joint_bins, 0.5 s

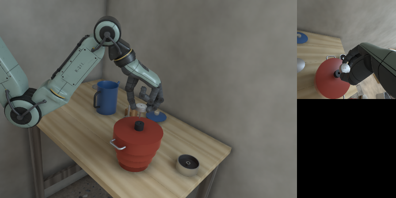R joints 53 21 124 2 -109 -1, 418 -407 235, 0 0 -100, 63 -77 0, 30, tips 20 32 148, 32 81 151, 8 80 149, -14 51 68. Torso joints 657. Base. Camera -172 -747 589, 79 43 -43, 53 -84 14

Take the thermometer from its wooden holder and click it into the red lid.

130 122 124 129 138 126 34 128 128 128 128 128 128 128 128 128 128 128 128 128 128 128 128
